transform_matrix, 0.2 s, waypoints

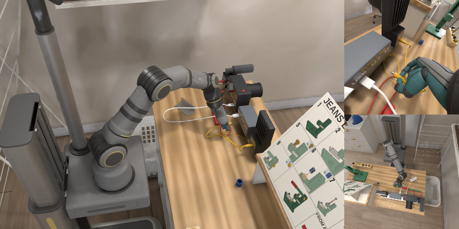R 527 178 55, 35 25 -90, -1 -96 -28, 0, tips 15 31 91, 16 47 92, 5 38 53. Base. Camera 155 -694 1030, 12 70 -70, 99 -17 0
matrix: 0.938 -0.014 0.347 0.527 -0.108 -0.961 0.254 0.178 0.329 -0.276 -0.903 0.055; gripper: 0.000; thumb: 0.015 0.031 0.091; index: 0.016 0.047 0.092; middle: 0.005 0.038 0.053
base: 0.000 0.000 0.000

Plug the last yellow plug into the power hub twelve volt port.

matrix: 0.938 0.004 0.346 0.537 -0.092 -0.961 0.261 0.177 0.333 -0.277 -0.901 0.052; thumb: 0.019 0.055 0.074; index: 0.021 0.025 0.073; middle: 0.005 0.038 0.052
base: 0.000 -0.001 0.000
